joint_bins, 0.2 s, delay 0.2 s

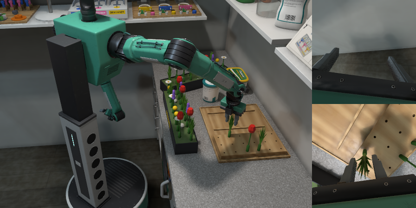R joints 46 118 -86 101 108 -45 -21, 246 -739 1040, 13 0 -99, -4 -100 0, 36. L joints 34 4 -137 46 -140 90 -50, 330 286 587, 24 86 -44, 59 -49 -64, 110. Torso joints 797. Base. Camera -894 -1175 1939, 65 52 -56, 62 -79 -2

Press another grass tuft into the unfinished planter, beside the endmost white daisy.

129 131 130 130 128 127 128 59 128 128 128 128 128 128 128 255 128 128 128 128
